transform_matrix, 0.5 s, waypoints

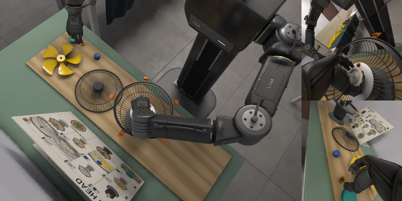R 379 -466 60, 0 0 -100, 76 64 0, 30, tips 13 18 104, 20 61 105, 5 61 105, -9 34 56, -18 33 50. L 468 -6 129, -1 0 -100, 73 68 -1, 52, tips 12 -7 105, 21 -71 105, 5 -71 106, -8 -35 48, -18 -35 44. Base. Camera 721 147 947, -34 -18 -92, -66 74 10
right matrix: -0.644 0.765 -0.004 0.379 0.765 0.644 -0.002 -0.466 0.001 -0.004 -1.000 0.060; gripper: 0.030; thumb: 0.013 0.018 0.104; index: 0.020 0.061 0.105; middle: 0.005 0.061 0.105; ring: -0.009 0.034 0.056; little: -0.018 0.033 0.050
left matrix: -0.683 0.731 -0.009 0.468 0.731 0.683 -0.005 -0.006 0.003 -0.010 -1.000 0.129; gripper: 0.052; thumb: 0.012 -0.007 0.105; index: 0.021 -0.071 0.105; middle: 0.005 -0.071 0.106; ring: -0.008 -0.035 0.048; little: -0.018 -0.035 0.044
base: 0.000 0.000 0.000

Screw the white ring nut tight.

right matrix: -0.644 0.765 -0.004 0.379 0.765 0.644 -0.003 -0.465 0.000 -0.005 -1.000 0.060; thumb: 0.013 0.019 0.104; index: 0.019 0.060 0.105; little: -0.018 0.033 0.048
left matrix: -0.953 0.303 -0.003 0.468 0.303 0.953 -0.002 -0.005 0.002 -0.002 -1.000 0.129; gripper: 0.062; thumb: 0.012 -0.001 0.105; index: 0.021 -0.077 0.105; middle: 0.005 -0.077 0.106; ring: -0.008 -0.034 0.051; little: -0.018 -0.032 0.046
base: 0.001 0.001 0.000
